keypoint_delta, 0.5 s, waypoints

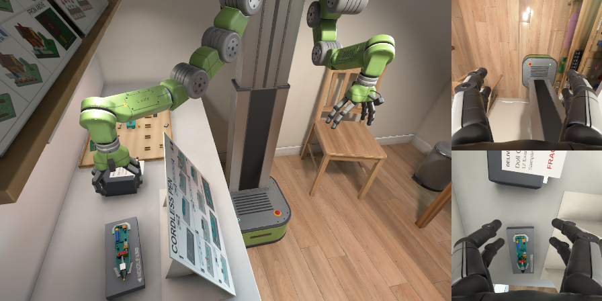R -298 595 547, -1 100 2, 94 0 34, 83, tips 19 -49 147, 18 50 147, -18 49 147, -18 -50 147. L 479 481 790, 0 100 0, -97 0 -23, 126, tips 18 74 147, 18 -74 147, -18 -74 147, -18 74 147. Base. Camera 734, 3 63 78, 100 -5 0

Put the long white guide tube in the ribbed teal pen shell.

R500499502495500498504500501i500500500m500500500r500500500 L500499502499500500499501500 B384500499
